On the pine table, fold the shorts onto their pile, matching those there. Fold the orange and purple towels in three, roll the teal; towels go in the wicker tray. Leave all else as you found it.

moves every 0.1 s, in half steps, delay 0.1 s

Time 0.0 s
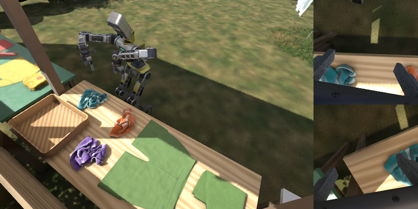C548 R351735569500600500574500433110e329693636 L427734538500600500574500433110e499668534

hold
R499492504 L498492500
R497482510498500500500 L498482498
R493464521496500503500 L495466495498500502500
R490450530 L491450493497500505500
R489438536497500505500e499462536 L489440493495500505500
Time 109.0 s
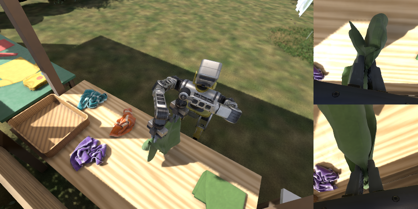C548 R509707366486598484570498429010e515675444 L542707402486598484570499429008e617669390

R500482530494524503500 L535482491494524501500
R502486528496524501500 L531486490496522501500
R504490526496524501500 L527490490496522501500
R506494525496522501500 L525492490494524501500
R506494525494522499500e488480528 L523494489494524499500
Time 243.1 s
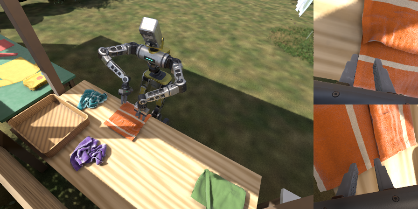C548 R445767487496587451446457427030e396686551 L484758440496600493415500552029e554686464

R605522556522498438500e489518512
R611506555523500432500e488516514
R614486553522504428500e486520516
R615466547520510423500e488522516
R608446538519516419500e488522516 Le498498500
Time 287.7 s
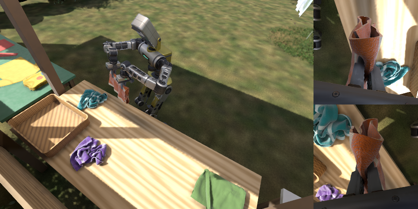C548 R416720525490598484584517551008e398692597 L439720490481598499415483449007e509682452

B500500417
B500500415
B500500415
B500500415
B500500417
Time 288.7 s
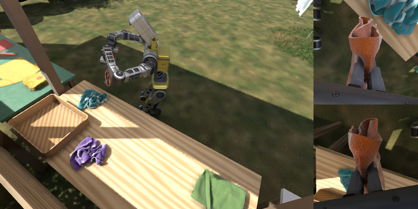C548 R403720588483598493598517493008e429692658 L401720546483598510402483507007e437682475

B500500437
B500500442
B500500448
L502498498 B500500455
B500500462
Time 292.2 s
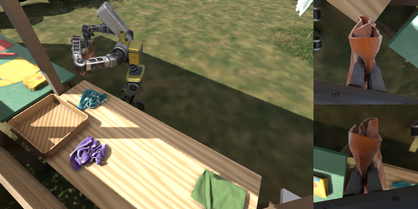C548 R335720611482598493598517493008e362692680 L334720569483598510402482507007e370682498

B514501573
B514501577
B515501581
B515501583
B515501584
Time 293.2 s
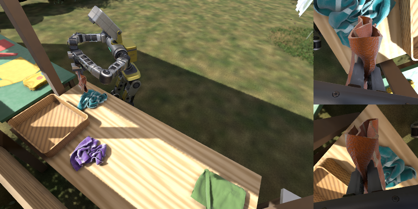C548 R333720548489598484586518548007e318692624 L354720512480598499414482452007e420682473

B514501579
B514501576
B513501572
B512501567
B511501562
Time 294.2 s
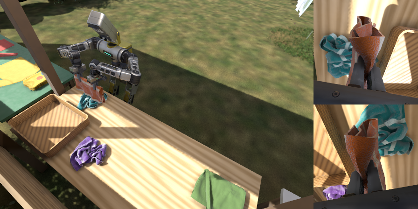C548 R357720502497598481554518583008e309692561 L393720479483598490446483418007e471682476

L498500502 B504500523
B503500516
B502500508
hold
R498500500
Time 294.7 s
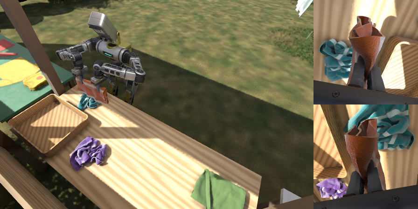C548 R362720497499598481549518586008e311692551 L399720477483598489451482414007e478682479

L498498500
hold
hold
hold
hold
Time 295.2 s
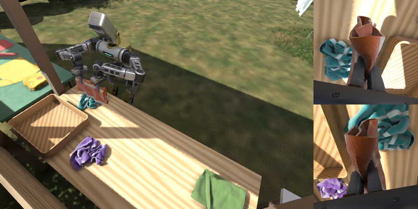C548 R361720497499598481549518586008e311692551 L399720477484598489451482414007e478682479

hold
R489498491496500503500e491486509 L489500491496500503500
R473498483491500505500e488476514 L473498481491500505500
R456496472483500510500e481480521 L455496468483500510500
R444496463478500513500 L444496457478502513500
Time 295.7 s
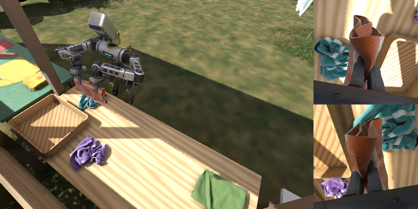C548 R356720493495596474548525584008e308689554 L393720473480596483452475416007e475681478

R437494454474502514500 L436496448474502514500
R433494451474502516500 L430496445472502516500
R430496447472502516500 L428496443472502516500
R432496445472502516500 L430496443472502516500
R432494445472502516500 L432496443472502518500
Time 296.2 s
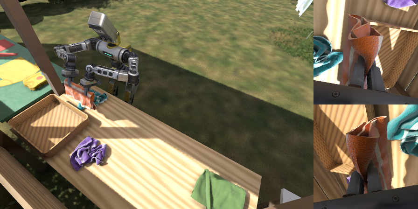C548 R340719481483587455545548575007e304689558 L377719460468588464454452425007e467682476

R432496445474500516500 L432496443474500518500e461506497
R434498445474500516500 L433496441474500516500e464502499
R434498443474500516500 L433496441474500516500
R434498443474500516500 L433496441474500516500
R435498442474500516500 L435498440474500516500
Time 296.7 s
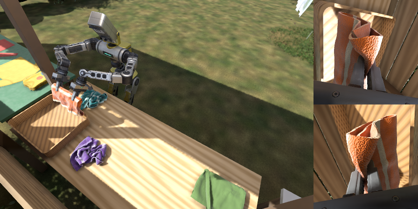C548 R322718466471571436537570561007e301692562 L359718445457572445462431438007e456684476

R440498444476500513500 L438500444474500516500
R446500447478500513500 L445500449478500515500
R458500459483500510500 L458500459481500511500
R472500472487500506500 L472498472487500508500
R486498486492500503500 L486498486493500505500
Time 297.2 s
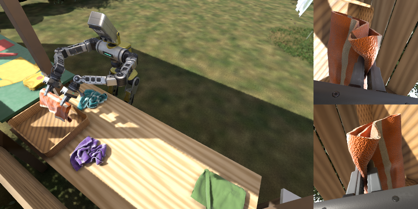C548 R307718453464554424528584547007e302697561 L344718431449554433471416454007e444690477

L495498495
hold
R502498500
R500498500498500500500
hold
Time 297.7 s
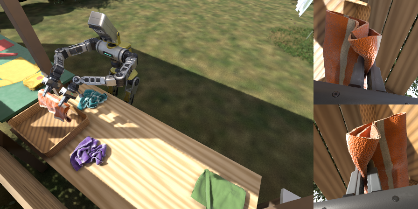C548 R307718452464553424528584546007e302698561 L344718431449553432472415454007e443690477

R500504500 L500502500
R500514500e502514500 L500514500e500508502
R500530500e502530498 L500530500e500526502
R500544500e500544500 L500542500e500546500
R500552500e500548500 L500552500e502550500
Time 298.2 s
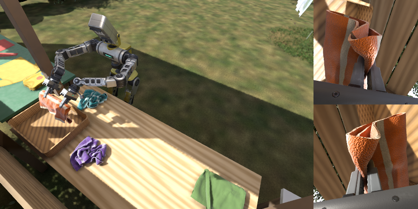C548 R307724452464553423528585546007e302703562 L344724431449553432472415454007e443695477

R500552500e500548500 L500554500e502548500
R500548500e500546500 L500548500e502546500
R500542500e502544498 L500542500e500546500
R500534500e500536500 L500534500e500538500
R500534500e500536498 L500534500e502534500
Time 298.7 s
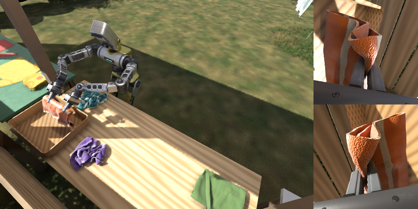C548 R307736452464553423528585545007e302715562 L344736431449553432472415454007e443707477

R500536500e500540498 L500536500e502538500
R500530500e502536498 L500530500e500536502
R500512500e501518496 L500512500
hold
hold
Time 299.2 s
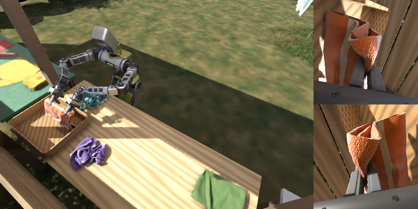C548 R307742452464553423528585545007e302722561 L344742431449553432472415455007e443713477

hold
hold
hold
hold
Le502486502
R500500500 Le498474502
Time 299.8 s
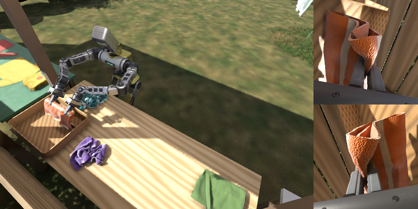C548 R307742452464553423528585546007e302722561 L344742431449553432472415454007e443713477

Le497462505
Le497458506
R500502498498502502500 L499500496498500502500e497466506
R495500491496502503500 L494500489496502503500e495482505
R489498479493500505500 L489500481492502503500e490502501
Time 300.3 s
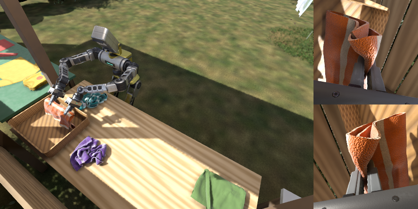C548 R307742451463552423527585544007e302722561 L343742430448552432473415456007e442704478

R479498469489500508500 L482498470489500506500
R477500463487500508500 L477498463487500508500
R474500459485500508500 L474500457485500510500
R472500455485500510500 L472502455485500510500
R474500455483500510500 L471502453485500510500
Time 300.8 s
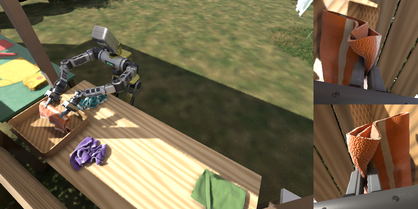C548 R300742441460540418521591535007e306725556 L337742420445541427479409465007e436709479

R474502457483500508500 L474502455483500510500
R474506459485500508500 L474504459485500510500
R476508459487500508500 L474508461487500508500
R476514461489500508500 L476514461489500508500
R477520463491500505500 L479522463489500508500
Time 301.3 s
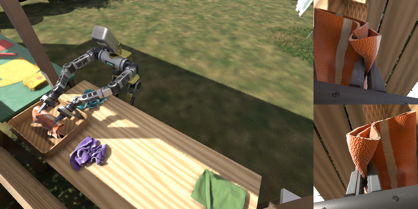C548 R293744430457527414514596523007e313729549 L330744409442527423486404476007e425718483

R479526467491500505500 L479526465491500505500
R482524470491500505500 L486542470
R487520480 L498550474498498498500
R492514487496500503500 L498512486494498503500e430538564
R495506495 L494476497491500507500e457520542
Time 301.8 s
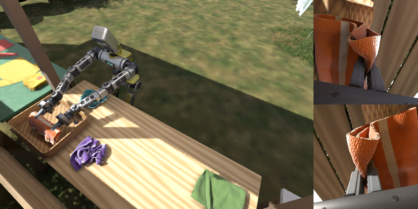C548 R289750423457521412511598518007e324731542 L327754402442523422488403480007e408730496

L494470501e484508516
Le496506503
hold
hold
hold
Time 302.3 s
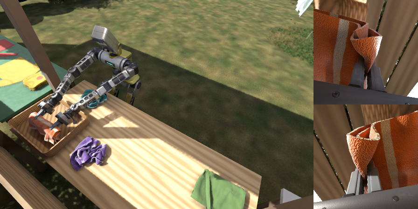C548 R289750423457521412511598518007e325732542 L326750402441519422490402483007e407730498

hold
hold
hold
R500498502
hold
